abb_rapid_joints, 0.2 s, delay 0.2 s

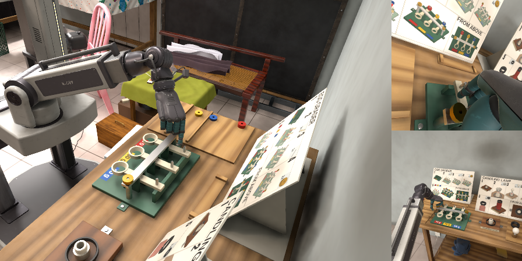R joints -19 113 39 -28 -87 44, 604 113 76, 0 -1 -100, 87 -50 0, 47, tips 16 2 122, 16 93 122, 6 36 86, -9 31 79, -18 32 70. Torso joints 414. Base. Camera 1022 -488 658, -39 69 -61, 83 55 9
MoveAbsJ [-19.2,112.9,39.2,-27.7,-87.4,43.9], vmax, fine, tool0;
g_MoveTo 47.3;
Set_thumb [15.8,2.3,121.6];
Set_index [15.6,92.9,121.6];
Set_middle [6.1,36.3,86.4];
Set_ring [-8.5,31.3,78.6];
Set_little [-17.9,32.3,69.8];
Set_torso [413.9];
Set_base [0.0,0.0,0.0];

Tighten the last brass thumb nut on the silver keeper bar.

MoveAbsJ [-16.5,114.8,39.4,-20.6,-83.8,31.3], vmax, fine, tool0;
g_MoveTo 47.0;
Set_thumb [14.8,2.4,121.7];
Set_index [15.2,93.0,121.6];
Set_middle [6.4,36.4,85.8];
Set_ring [-8.4,31.0,78.2];
Set_little [-17.7,32.6,70.6];
Set_base [0.1,0.0,0.0];
